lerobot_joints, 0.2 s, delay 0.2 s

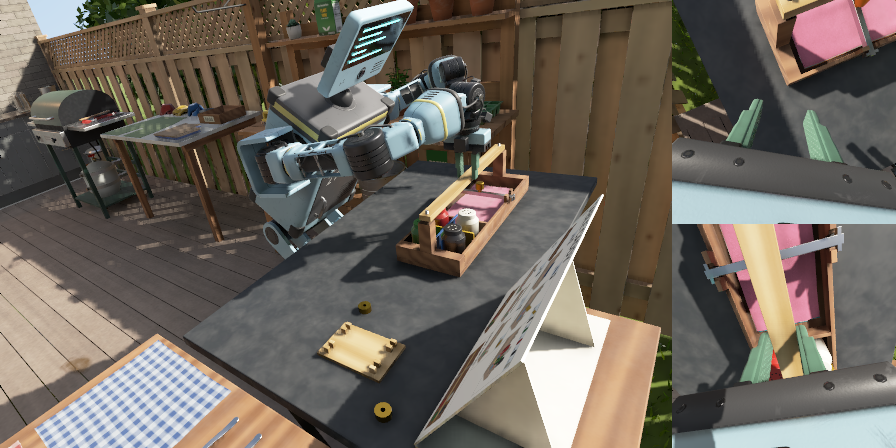R joints 132 5 -83 78 97 -100 -16, 519 30 954, 0 0 -100, 100 1 0, 29. L joints 122 89 -65 137 102 -83 15, 391 328 971, 35 -24 -91, -57 -82 0, 50. Torso joints 318. Base. Camera 966 -983 1425, -61 64 -47, 77 62 -17
{"right_j1.pos": 131.7, "right_j2.pos": 5.3, "right_j3.pos": -82.6, "right_j4.pos": 78.5, "right_j5.pos": 97.0, "right_j6.pos": -99.7, "right_j7.pos": -16.2, "right_grip.pos": 27, "left_j1.pos": 122.2, "left_j2.pos": 89.1, "left_j3.pos": -64.7, "left_j4.pos": 136.8, "left_j5.pos": 101.7, "left_j6.pos": -82.5, "left_j7.pos": 15.3, "left_grip.pos": 45, "t1.pos": 318.3, "forward.pos": 0.0, "left.pos": 0.0, "turn_left.pos": 0.0}

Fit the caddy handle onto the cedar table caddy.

{"right_j1.pos": 130.8, "right_j2.pos": 5.5, "right_j3.pos": -83.0, "right_j4.pos": 78.9, "right_j5.pos": 96.3, "right_j6.pos": -99.0, "right_j7.pos": -16.0, "right_grip.pos": 0, "left_j1.pos": 122.1, "left_j2.pos": 89.1, "left_j3.pos": -64.7, "left_j4.pos": 136.8, "left_j5.pos": 101.7, "left_j6.pos": -82.5, "left_j7.pos": 15.3, "left_grip.pos": 45, "t1.pos": 318.3, "forward.pos": -0.1, "left.pos": 0.0, "turn_left.pos": 0.0}
